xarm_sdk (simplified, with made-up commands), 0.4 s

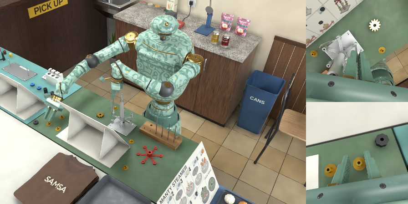R 760 -393 49, 69 -1 -72, 0 -100 1, 30. L 506 -76 214, 10 -13 -99, -76 -65 1, 6. Base. Camera 1607 845 1356, -67 -39 -63, -54 84 6
right.set_servo_cartesian([760.2, -393.0, 48.7, 179.2, -43.9, 0.5])
right.set_gripper_position(232)
left.set_servo_cartesian([505.7, -76.0, 213.6, 179.4, -9.6, -49.5])
left.set_gripper_position(43)
base.move(0.0, 0.0, 0.0)

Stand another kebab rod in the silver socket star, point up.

right.set_servo_cartesian([760.2, -392.8, 48.6, 179.2, -43.8, 0.5])
left.set_servo_cartesian([505.3, -75.8, 217.3, 179.6, -9.4, -49.5])
left.set_gripper_position(154)
